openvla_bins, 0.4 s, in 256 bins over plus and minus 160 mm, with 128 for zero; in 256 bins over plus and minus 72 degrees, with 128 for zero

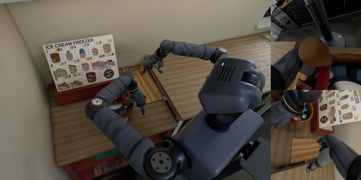R 107 -114 1098, 23 55 80, -95 -6 32, 68, tips 15 -10 124, 15 102 125, 6 44 74, -10 40 66, -21 39 60. L 2 116 1078, -21 63 75, -85 -50 19, 71, tips 15 12 123, 15 -104 124, 6 -44 74, -9 -40 66, -21 -39 60. Base. Camera 1063, 6 -62 -78

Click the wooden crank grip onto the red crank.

128 128 128 128 128 128 181 128 128 128 128 128 128 128 128 128 128 128 128 128 128 128 128 130 130 128 128 128 181 129 128 128 128 128 128 128 128 128 128 128 128 128 128 128 128 128 128
